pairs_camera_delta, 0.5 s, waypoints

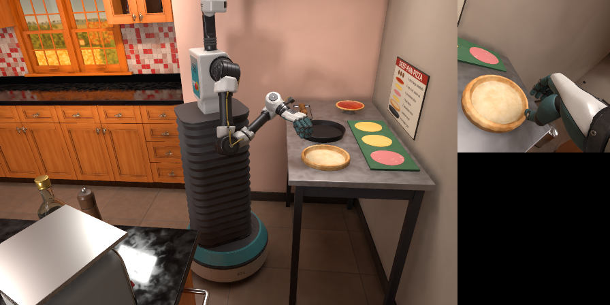R 351 -81 1457, 36 93 10, 55 -12 -82, 34, tips 15 23 124, 21 72 125, 4 72 125, -12 73 122, -27 75 109. Base. Camera 740, -5 -89 -46

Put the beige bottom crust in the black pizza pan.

position x=-1 y=-1 z=+0 rotation rx=+0.1 ry=+0.4 rz=+0.2 grip=+1 thumb thumb_x=+0 thumb_y=-1 thumb_z=+0 index index_x=+0 index_y=+0 index_z=+0 middle middle_x=+0 middle_y=+0 middle_z=+0 ring ring_x=+0 ring_y=+0 ring_z=+0 little little_x=+0 little_y=+0 little_z=+0 | base forward=+1 left=+33 turn_left=+3.1
